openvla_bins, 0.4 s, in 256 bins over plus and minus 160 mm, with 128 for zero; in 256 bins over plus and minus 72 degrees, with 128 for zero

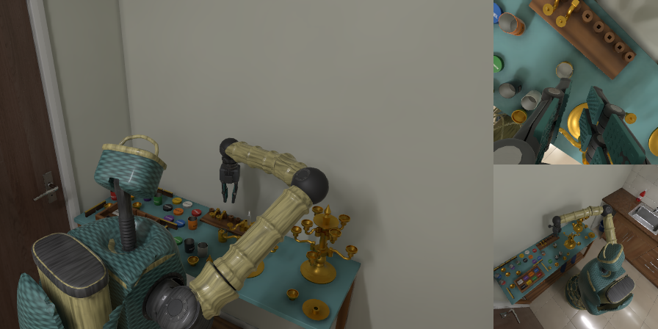R -73 136 1757, -3 87 49, 99 8 -8, 22. Camera 1174, 4 -89 -46

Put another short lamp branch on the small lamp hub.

95 143 209 129 147 138 51
